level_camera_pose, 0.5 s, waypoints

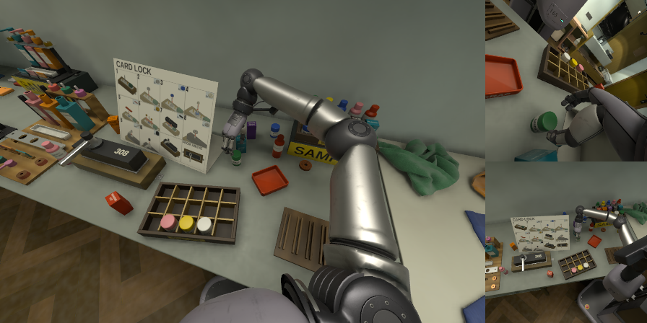R -23 404 382, 0 100 0, -62 0 -78, 47, tips 12 9 104, 20 69 105, 6 69 105, -8 34 55. Base. Head -13 52. Camera 492, 0 79 62, 100 0 0
R494601345500600500438500422047t500500500i500500500m500500500r500500500 B500500500 E500500

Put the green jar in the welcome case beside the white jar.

R494611345500600500438500422047t501500500
